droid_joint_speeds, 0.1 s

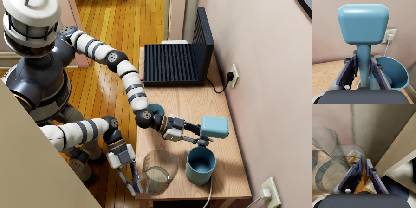R joints 151 28 41 113 -118 -83 120, 531 -290 874, 59 -59 -55, -64 -75 12, 9. L joints 120 -15 63 43 -142 -57 96, 717 -51 907, 95 11 -29, 11 -99 0, 28. Torso joints 375. Camera 667 -494 1654, -18 58 -80, 96 29 0

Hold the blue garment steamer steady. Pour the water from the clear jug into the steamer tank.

[0.26, 0.04, -0.17, -0.35, 0.04, 0.41, -1.31, 1.00, 0.11, 0.10, -0.21, 0.63, -0.46, -0.42, 0.65, 1.00, 0.000]
